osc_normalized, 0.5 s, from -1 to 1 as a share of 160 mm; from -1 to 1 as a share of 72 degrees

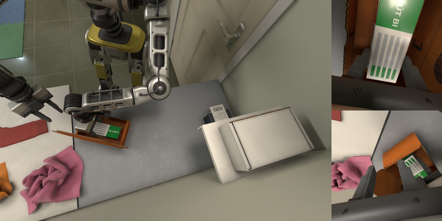R 451 -96 151, 17 31 -94, -87 49 0, 41. L 453 49 58, 14 9 -99, 99 -1 14, 57. Base. Camera 563 315 757, -36 4 -93, -19 98 11

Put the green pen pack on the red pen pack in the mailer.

[0.000, 0.000, 0.000, 0.000, 0.000, 0.000, 0.26, 0.007, -0.007, -0.123, 0.004, 0.029, -0.001, 0.02, 0.000, 0.000, 0.000]
